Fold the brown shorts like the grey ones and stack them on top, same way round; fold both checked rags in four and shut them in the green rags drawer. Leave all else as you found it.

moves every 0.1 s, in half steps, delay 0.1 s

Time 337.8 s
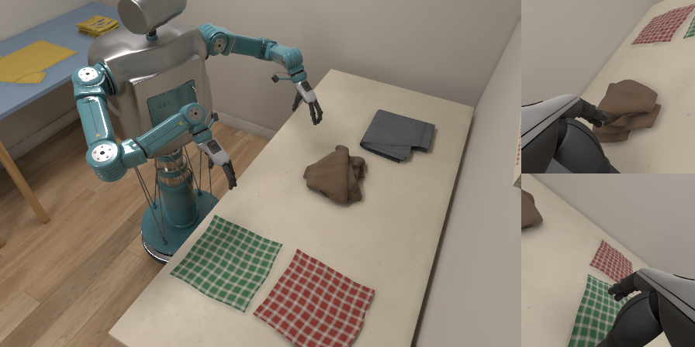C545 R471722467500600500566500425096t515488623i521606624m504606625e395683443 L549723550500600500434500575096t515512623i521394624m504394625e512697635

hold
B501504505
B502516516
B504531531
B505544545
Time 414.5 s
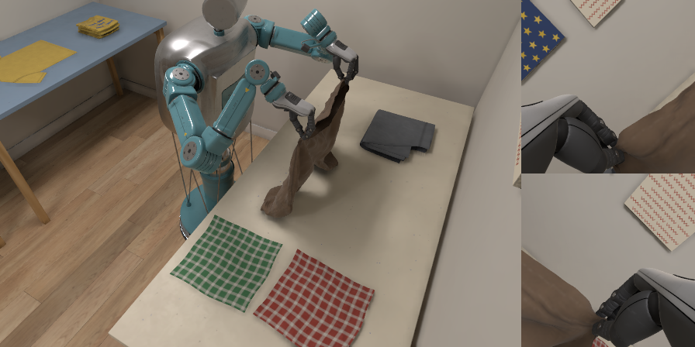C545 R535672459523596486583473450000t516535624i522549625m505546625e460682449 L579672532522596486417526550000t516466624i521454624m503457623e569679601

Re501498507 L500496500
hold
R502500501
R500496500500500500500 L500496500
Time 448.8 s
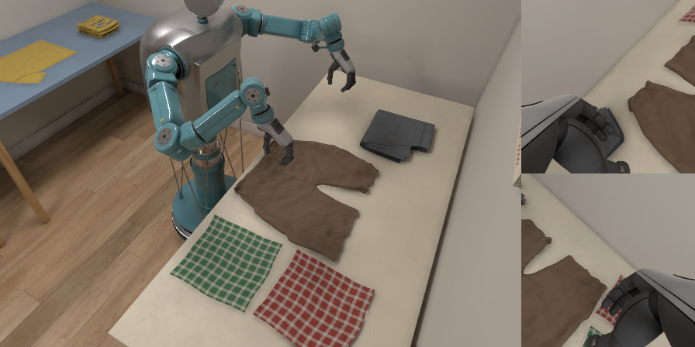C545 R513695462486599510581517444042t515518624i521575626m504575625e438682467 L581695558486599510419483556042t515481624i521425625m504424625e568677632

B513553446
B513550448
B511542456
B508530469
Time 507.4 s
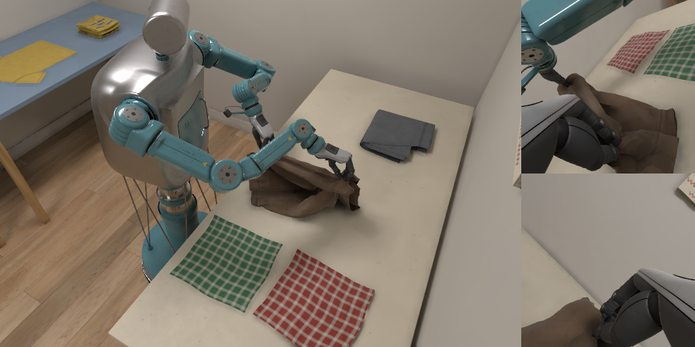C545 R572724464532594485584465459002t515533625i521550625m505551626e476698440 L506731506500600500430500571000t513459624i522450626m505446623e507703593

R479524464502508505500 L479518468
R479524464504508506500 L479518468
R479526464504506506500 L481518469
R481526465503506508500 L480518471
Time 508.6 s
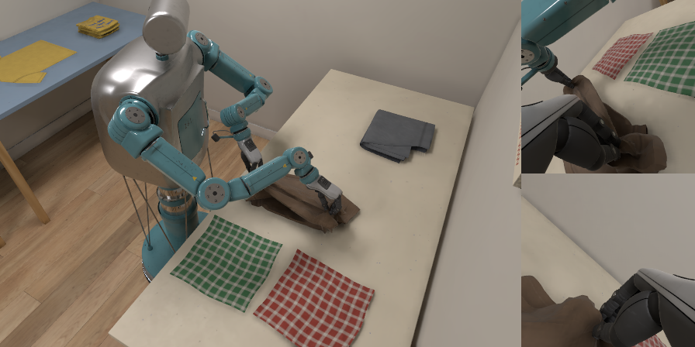C545 R560743444515598490581482444002t515533625i521550625m505551626e467705429 L495744490500600500431500572000t513459624i522450626m505446623e503712575

R487536476505506509500 L488530479500504500500
R489538477503506508500 L490532480
R490540480506504507500 L487536481
R491540482506504507500 L486538483500502500500
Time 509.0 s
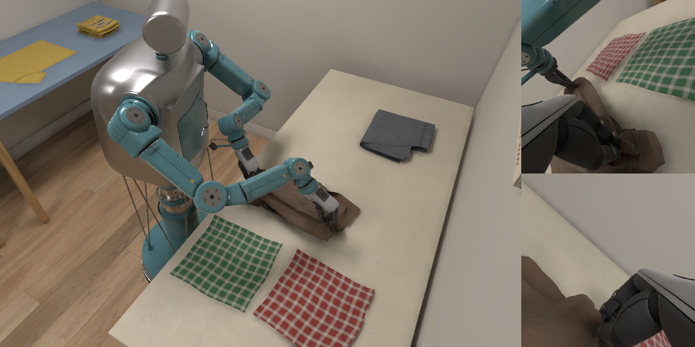C545 R557752439508599494579489440002t514533625i521550625m505551626e465708428 L493752485500600500432500574000t513459624i522450626m505446623e500715571

R491542481506504507500e497502497 L488540483500504500500
R492542483506504507500 L488538483
R493532486505504504500 L491532485500502500500
R495524491503502503500 L493522490
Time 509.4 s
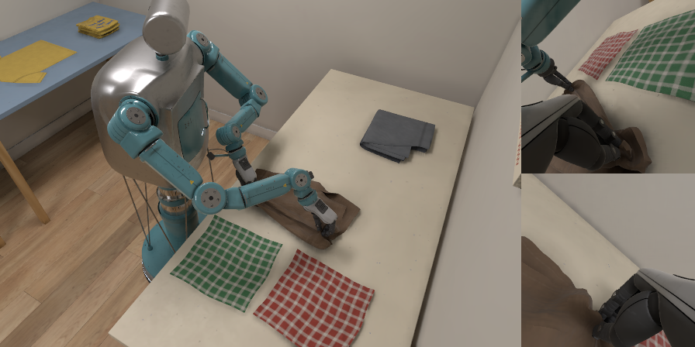C545 R555761435504600497578495438002t514533625i521549625m505551626e464708428 L490760481500600501434500575000t513459624i522450626m505446623e498718569

R498514495501502503500 L495512496
hold
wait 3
Rt504530488i498481491m499492495 Lt505474488i497519491m500504498
Rt502514495i500498498m499504498 Lt504492496i499501499m500495501
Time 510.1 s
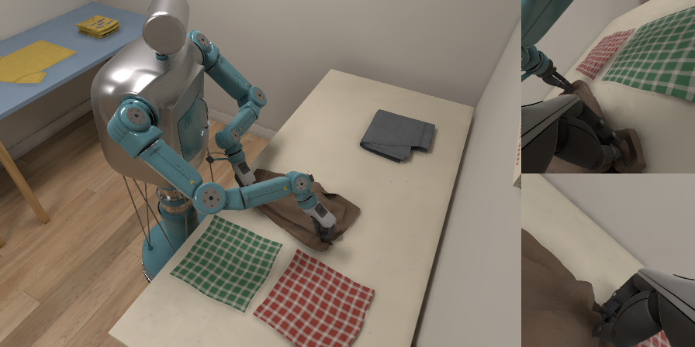C545 R555762435503600498577497437002t514533625i521549625m505551626e464709429 L490761481500600500434500575000t513459624i522450626m505446623e497719569

Rt501494500i500515501m499519501 Lt503512500i499486501m499485502
Rt501487500i500520501m500521500 Lt502520501i499483500m500485502
Rt501485500i499520500m500518500 Lt502523501i499479499m500485501
Ri500513499m500508499 Lt500513501i500487499m500493500
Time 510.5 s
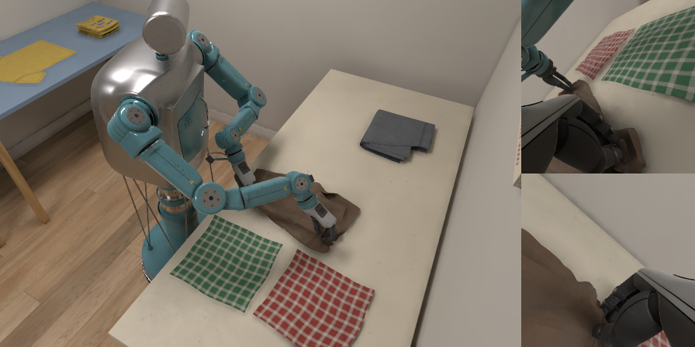C545 R555762435502600498577497437019t515530624i521561626m504566626e464709429 L490761481500600500434500575015t515467624i521440626m504434625e497719569

Rt500497500i500505499m500502500 Lt500504500m500497500
Li500499500m500501500
Lm500501500
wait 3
R500484500 L502484501
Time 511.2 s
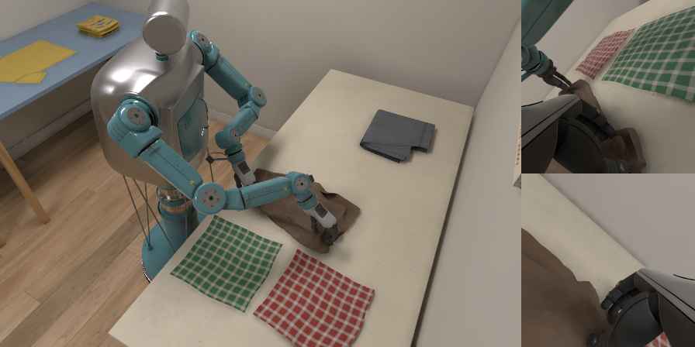C545 R555762435503600498577497437037t515521624i521573625m504573625e464709429 L490761481500600500434500575037t515479624i521427625m504427625e497719569

R500464500502500501500 L504466502
R496442500503500503500 L506448507e520480500
R488432501504498506500 L509440513e525474503
R479430503504496506500 L520438524501500503500
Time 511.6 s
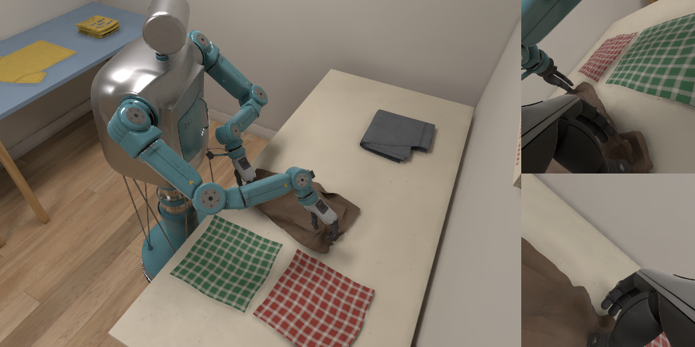C545 R554756435501600499577498437037t515521624i521573625m504573625e465707427 L490755481500600500434500575037t515479624i521427625m504427625e499717568

R465436504504492506500 L527444532505500504500
R455440506504490506500 L535452543506498505500
R446444506504488506500 L541456550506498505500
R444446507504488506500 L544458553506498505500
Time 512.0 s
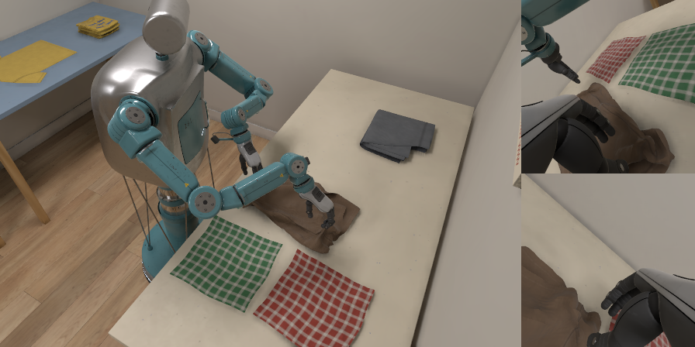C545 R548741436498600501581503441037t515521624i521573625m504573625e462704420 L496743488498600502434497575037t515479624i521427625m504427625e504711573

R442446506504488506500e478486461 L546458554505498504500
R441446508504488506500e481484465 L546460554506498505500
R443446509504490506500e483484470 L546460554506498505500
R443446509503490508500 L546458554506498505500
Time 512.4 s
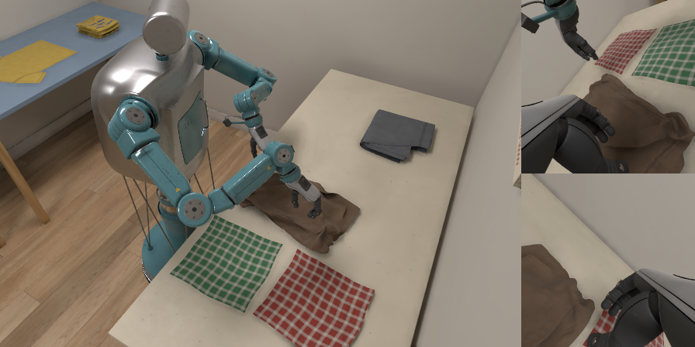C545 R534728438493600504586508449037t515521624i521573625m504573625e456701410 L506733501493600507433490574037t515479624i521427625m504427625e509703586

R444446507503488508500 L543460555506498505500e510458549
R444446507504488506500 L544460553506498505500
R442446506504488506500e485462465 L546460554506498505500
R442448506504488506500e484446458 L546460554506498505500
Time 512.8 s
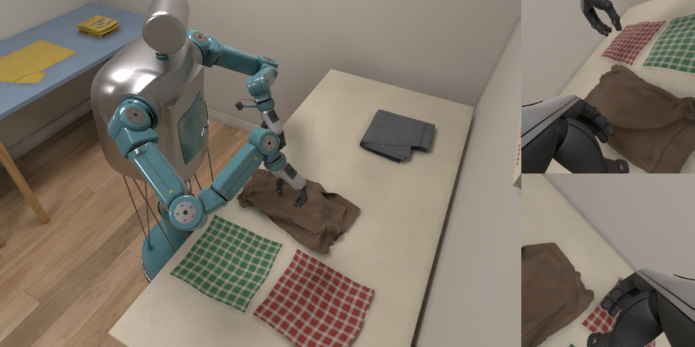C545 R521717439489599505589512457037t515521624i521573625m504573625e453696404 L515724513489599511432485572037t515479624i521427625m504427625e511695596

R446448508503490508500e485440460 L544460553506498505500
R455456508504492506500e487448470 L535466543505498504500
R467468505505494504500e489458477 L526476530
R484486501503496503500e492476488 L515488516
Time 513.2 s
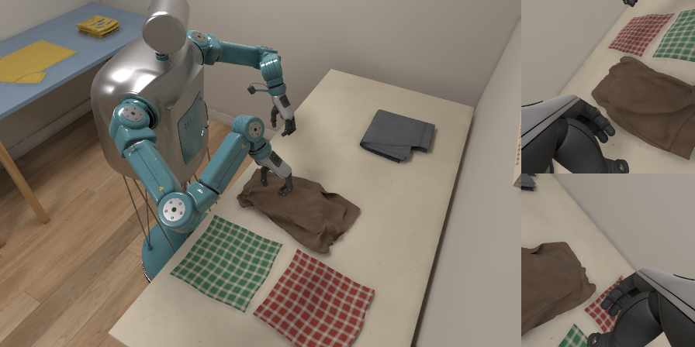C545 R510707441485599506592516464037t515521624i521573625m504573625e449685397 L523716523486598514432480571037t515479624i521427625m504427625e510689603

R496496500 L506496505502500501500
hold
R500500500
B499501499
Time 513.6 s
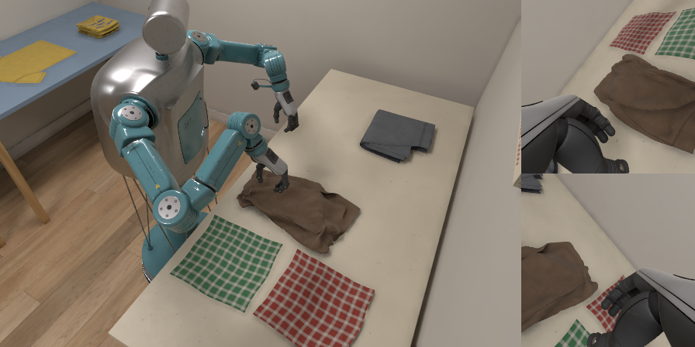C545 R509706441484598506592517465037t515521624i521573625m504573625e449684397 L525716525485598515432479571037t515479624i521427625m504427625e510688603

B494506492
B484516479
B474526465
B466534455
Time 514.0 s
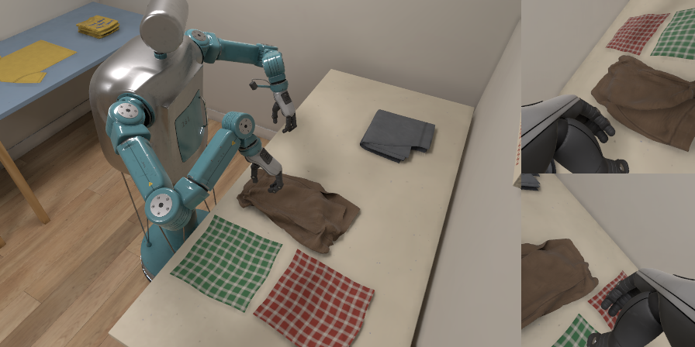C545 R500706443484598508590518459037t515521624i521573625m504573625e437684403 L520716525486598516437479574037t515479624i521427625m504427625e511688605

B462538450
B462539449
B465536453
B472528462
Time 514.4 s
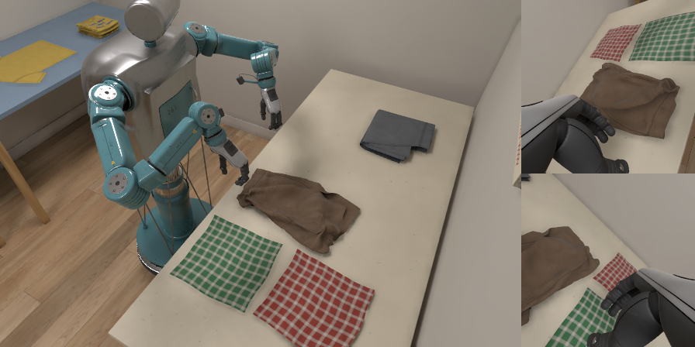C545 R478705451486598509583517447037t515521624i521573625m504573625e415684417 L510715530489598518447479582037t515479624i521427625m504427625e512688609

B481518475
B492508489
hold
hold
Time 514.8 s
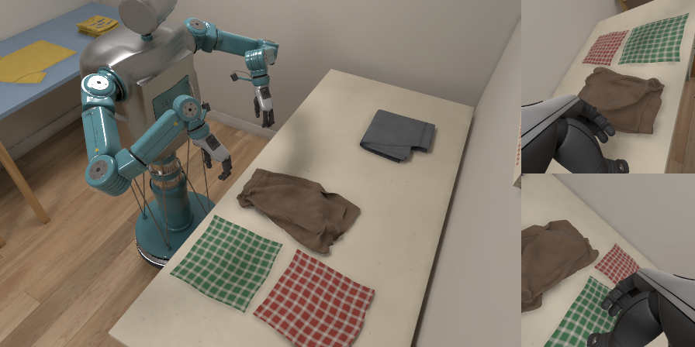C545 R469705455486599510580517442037t515521624i521573625m504573625e400684429 L506715533490598518453479586037t515479624i521427625m504427625e513688612

hold
hold
hold
L500500500
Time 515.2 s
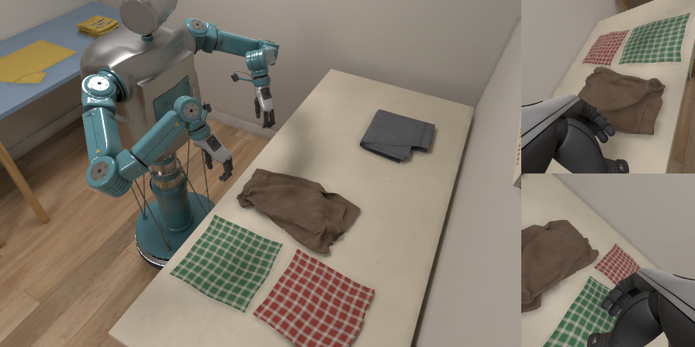C545 R469706455486598510580517442037t515521624i521573625m504573625e400684428 L506716532490598518453479586037t515479624i521427625m504427625e513688611

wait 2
R497512505498496495500t500496500i500505500m500505500e486496496 L501510503495500497500t500505500i500495500m500495500
R497526512496492489500t500493500i500508500m500508500e471496491 L500522504490498493500t500508500i500492500m500492500
R494542517494486484500t500493500i500507500e460512495 L498534510486498491500t500507500
R494554522493482481500e453524498 L497540512481498489500
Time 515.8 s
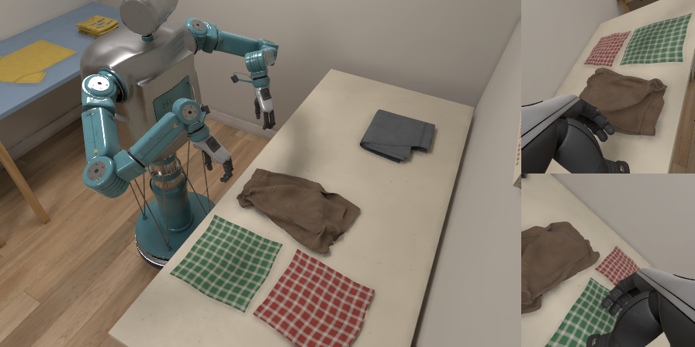C545 R469708456489599508582514444044t515518624i521577625m504577625e397684427 L506718532492599515452483586044t515483624i521423625m504423625e512690614

R493560525492480479500m500501500e448536502 L499546513479496488500
R493560525491482476500e446540506 L499548513477496487500
R491562524491482476500 L499548513478496485500
R493560525490480478500 L499546513480498486500
